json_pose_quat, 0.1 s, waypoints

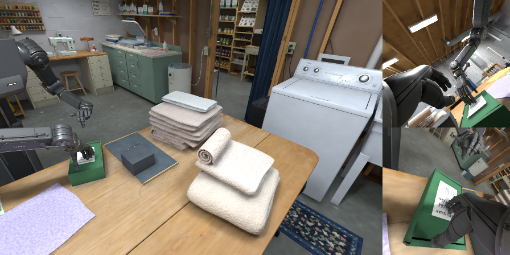R 478 7 85, 5 -10 -99, -42 90 -11, 67, tips 13 -2 104, 18 82 105, 2 72 106, -10 82 102, -23 81 89. L 334 167 160, 62 -61 -49, -35 35 -87, 17, tips 13 -24 105, 19 -54 105, 5 -54 105, -9 -34 55, -18 -32 50. Base. Camera 1141 -419 654, -29 81 -51, 93 36 3
{"right": {"position": [0.478, 0.007, 0.085], "rotation": [0.014, -0.216, 0.975, -0.056], "gripper": 0.067, "thumb": [0.013, -0.002, 0.104], "index": [0.018, 0.082, 0.105], "middle": [0.002, 0.072, 0.106], "ring": [-0.010, 0.082, 0.102], "little": [-0.023, 0.081, 0.089]}, "left": {"position": [0.334, 0.167, 0.160], "rotation": [0.193, -0.332, 0.798, -0.464], "gripper": 0.017, "thumb": [0.013, -0.024, 0.105], "index": [0.019, -0.054, 0.105], "middle": [0.005, -0.054, 0.105], "ring": [-0.009, -0.034, 0.055], "little": [-0.018, -0.032, 0.050]}, "base": [0.000, 0.000, 0.000]}

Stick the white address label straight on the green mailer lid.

{"right": {"position": [0.480, 0.002, 0.095], "rotation": [0.013, -0.216, 0.974, -0.066], "gripper": 0.065, "index": [0.017, 0.079, 0.106], "middle": [0.003, 0.072, 0.107], "ring": [-0.010, 0.081, 0.102], "little": [-0.024, 0.081, 0.089]}, "left": {"position": [0.335, 0.167, 0.160], "rotation": [0.195, -0.337, 0.796, -0.464], "gripper": 0.018, "index": [0.019, -0.053, 0.105], "ring": [-0.009, -0.034, 0.053], "little": [-0.018, -0.033, 0.049]}}
